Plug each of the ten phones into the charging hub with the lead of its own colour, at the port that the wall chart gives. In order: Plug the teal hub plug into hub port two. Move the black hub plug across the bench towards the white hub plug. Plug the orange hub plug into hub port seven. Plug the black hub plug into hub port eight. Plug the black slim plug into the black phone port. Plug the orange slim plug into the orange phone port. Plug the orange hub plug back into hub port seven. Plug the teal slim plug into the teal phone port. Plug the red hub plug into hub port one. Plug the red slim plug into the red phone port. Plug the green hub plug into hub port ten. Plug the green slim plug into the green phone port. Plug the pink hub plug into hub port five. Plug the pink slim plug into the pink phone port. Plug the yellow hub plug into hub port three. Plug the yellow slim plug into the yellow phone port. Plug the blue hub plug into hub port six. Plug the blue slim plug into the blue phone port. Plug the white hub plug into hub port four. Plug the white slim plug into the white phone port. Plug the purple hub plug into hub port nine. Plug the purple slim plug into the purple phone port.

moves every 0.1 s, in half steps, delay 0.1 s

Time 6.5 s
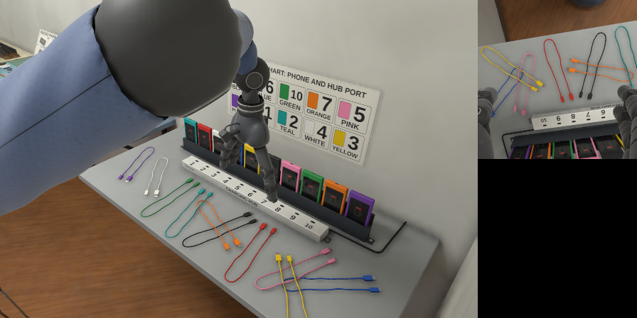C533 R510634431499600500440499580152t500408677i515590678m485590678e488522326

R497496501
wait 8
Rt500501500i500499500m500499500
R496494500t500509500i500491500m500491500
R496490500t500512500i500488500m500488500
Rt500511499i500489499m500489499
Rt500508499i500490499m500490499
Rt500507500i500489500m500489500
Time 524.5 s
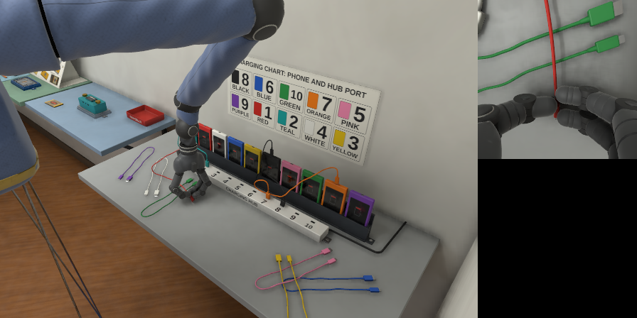C533 R460704497498599489586507550000t500488658i515507660m485511660e511538452

Rt500501498i500501498m500500498
Rt500495500i500509500m500505500
Rt500493501i500511500m500507500
Rt500492501i500510500m500507500
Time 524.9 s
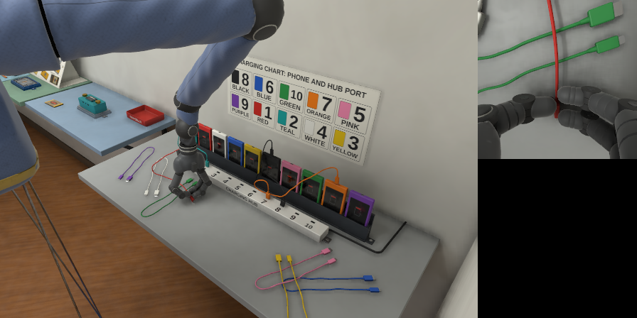C533 R460704497498599489586507550004t500486658i515511660m485513660e511538452

Rt500496500i500505500m500504500
hold
hold
hold
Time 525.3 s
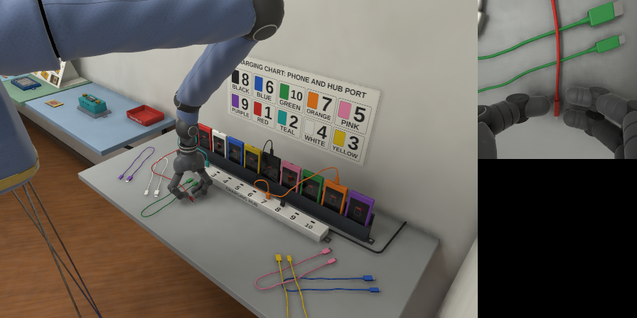C533 R460704497498599489586507550015t500480658i515518660m485518660e511538452

hold
hold
hold
R498490499
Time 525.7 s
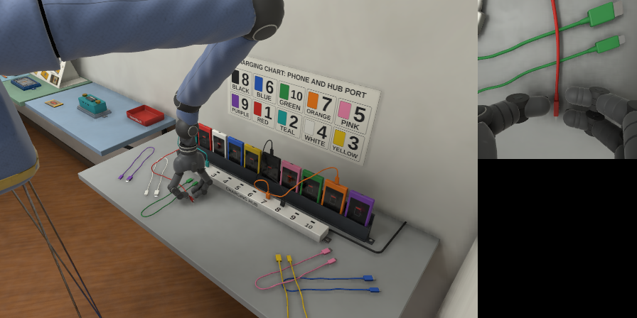C533 R460704497498599489586507550015t500480658i515518660m485518660e511538452

R498482499
R497484501498498499500
hold
hold
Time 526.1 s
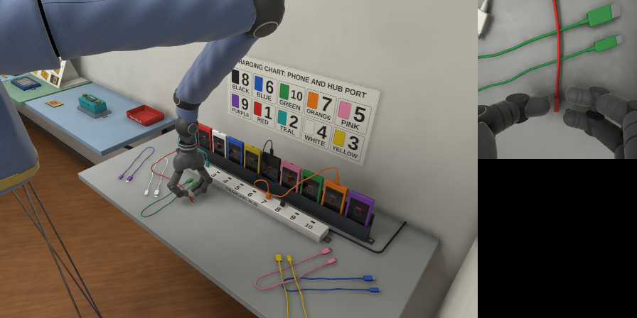C533 R460702497498599489586507551015t500480658i515518660m485518660e511536451

hold
hold
hold
R498502495
R498506492e499502502
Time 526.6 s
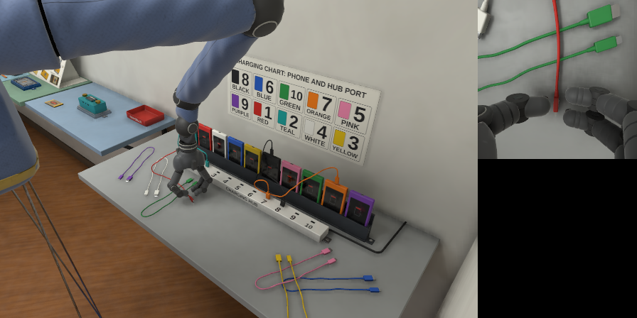C533 R460702497498599489586507551015t500480658i515518660m485518660e511536452

R497508489500498500500e496496507
R497506494e495494509
Re497498505
hold
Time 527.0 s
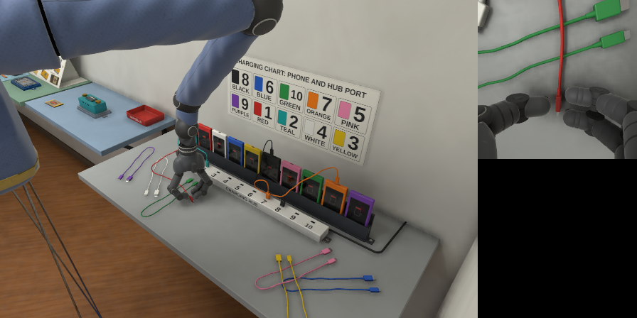C533 R460704495498599489585507551015t500480658i515518660m485518660e510535453

hold
hold
hold
R496502500502500501500e499498502
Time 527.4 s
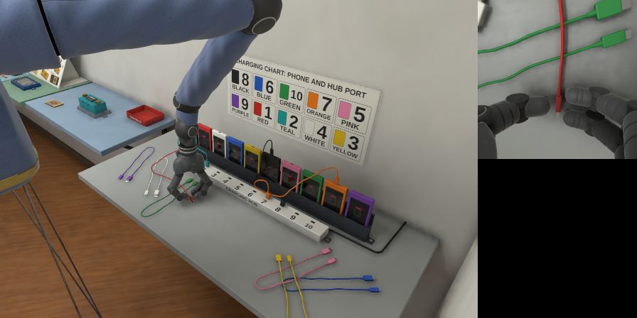C533 R460704495498599489585507551015t500480658i515518660m485518660e510535454

R495506502504500502500e497494505
R495508502504500502500e496494507
R496508500e497502505
R496508498502500501500e499504502
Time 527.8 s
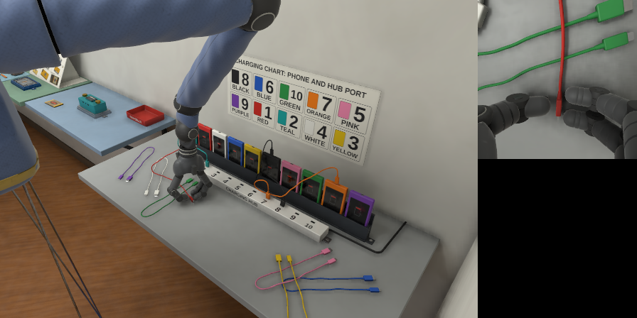C533 R460705496497599490585507552015t500480658i515518660m485518660e509534455

R498506499
R498498499500500500500
hold
hold
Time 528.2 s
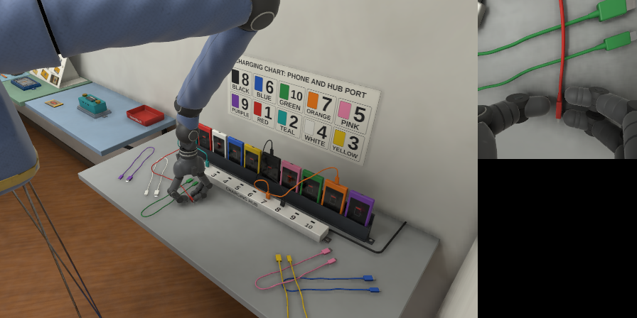C533 R460706496497600491585508552015t500480658i515518660m485518660e509534456

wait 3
Rt500501500i500500501
R497498501t500505500i500496500m500495500
R496498503
Rt500504500i500495500
Rt500503500i500496500m500495500
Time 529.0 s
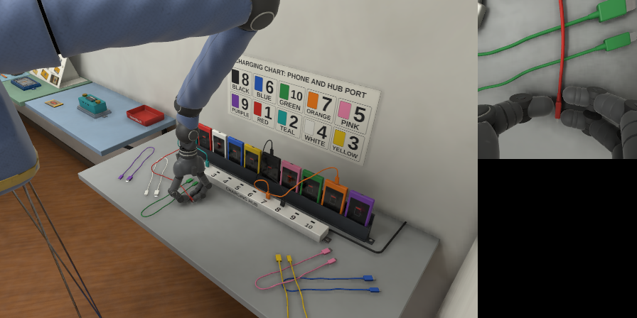C533 R460706496497600491585508552007t500485658i515515660m485514660e509534456

Rt500503500i500496500m500495500
Rt500503500i500496500
Rt500500499i500499500m500499500
Rt500504497i500496498m500496498
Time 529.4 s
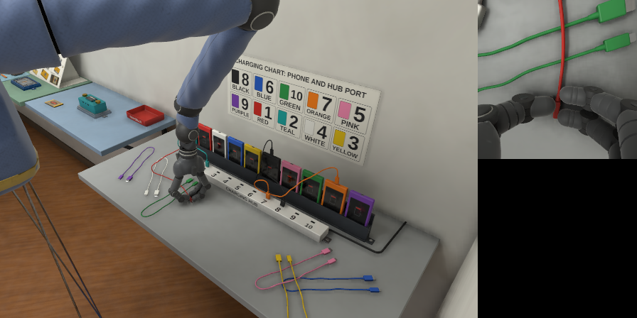C533 R460706496497600491585508552003t500486659i515512660m485511661e509534456

Rt500508495i500493496m500493496
Rt500509495i500493496m500492496
R497498501
hold
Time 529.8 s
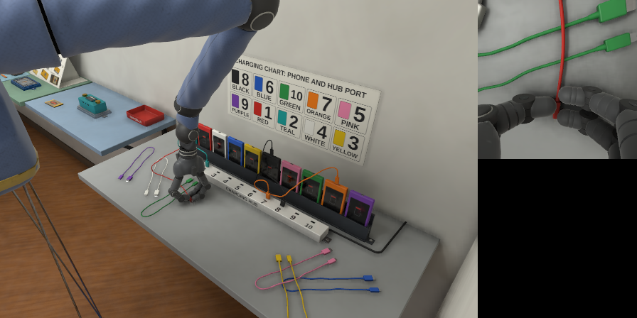C533 R460706496497600491585508552001t500487658i515510659m485511660e509534456

hold
R496480503t500509495i500492496m500492495
R492460507t500510495m500491495e514492475
R485430524504500502500e521490457
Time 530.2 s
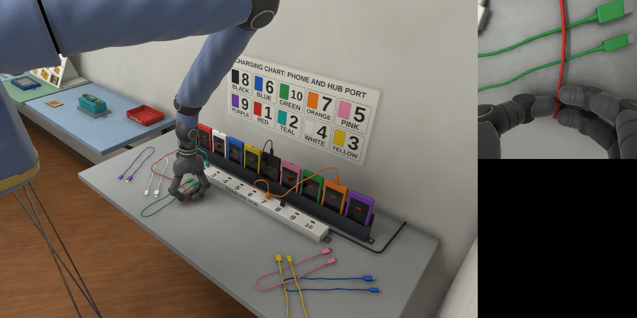C533 R460704496497600491585508552001t500487658i515510659m485511660e509533456

R478410536507506508500e532496433
R476402548513528518500e543498405
R476412551518550530500e550508381
R480430548517566539500e549522370
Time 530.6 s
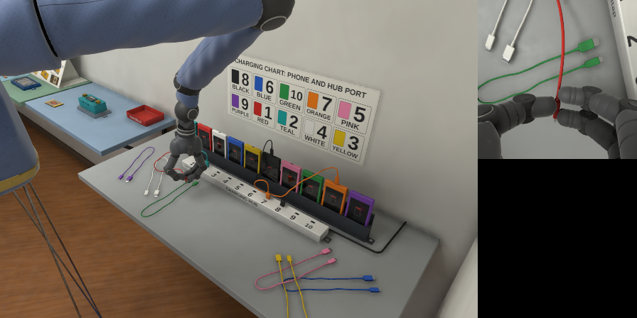C533 R455686504488599498590512541000t500488658i515510659m485511660e515530442

R484442546513574543500
R487452541506578547500
R487460536501578548500
R490462535494576552500
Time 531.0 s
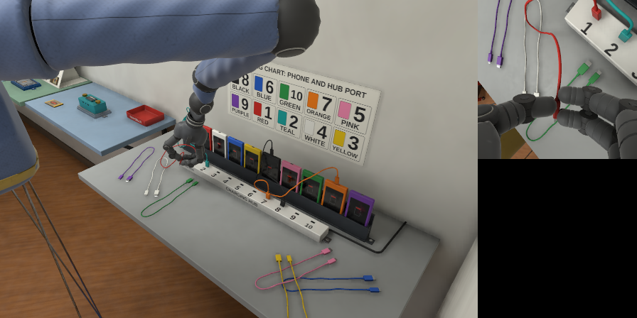C533 R452675514463591518592539493000t500488658i515510659m485511660e524537418

R491464536491574554500
R492466535484574558500e506568419
R492470532480572560500e501570428
R494472531475568562500e497572435
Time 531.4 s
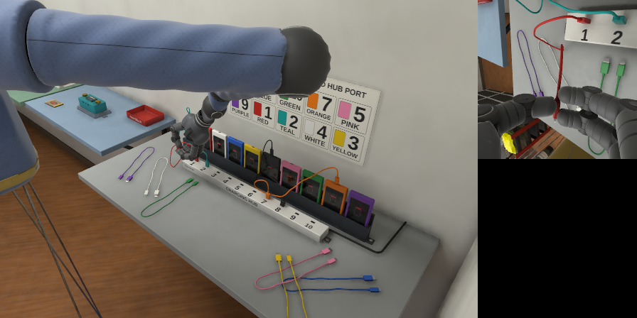C533 R450667522445576534555564446000t500488658i515510659m485511660e526550400

R495472529471564564500e493574442
R495474529468562567500e490574451
R495476529464558569500
R495476529460554572500
